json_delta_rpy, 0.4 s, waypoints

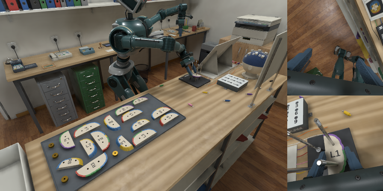R 536 -14 75, 57 -34 -75, -56 -83 -5, 47. L 368 331 284, 0 0 -100, 19 -98 0, 110. Base. Camera 532 -1228 642, -26 79 -56, 95 31 -2

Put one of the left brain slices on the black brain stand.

{"right": {"position": {"x": -0.4, "y": -0.1, "z": -2.2}, "rotation": {"roll": 0.1, "pitch": 0.1, "yaw": 0.0}, "grip": 0.33}, "left": {"position": {"x": -0.1, "y": -0.1, "z": 0.1}}, "base": {"forward": -0.2, "left": 0.1, "turn_left": 0.0}}
